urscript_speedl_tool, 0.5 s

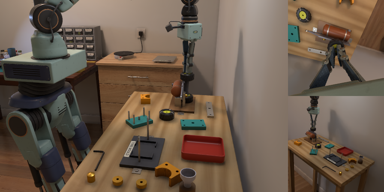R 177 272 1076, 0 100 0, -34 0 94, 8. Base. Camera 430, -1 34 94, 100 1 0

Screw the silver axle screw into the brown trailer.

speedl(in_tool([-0.001, 0.000, -0.009, -0.01, 0.00, 0.23]), a=5)
rq_move(230)
set_base([0.000, 0.000, 0.000])
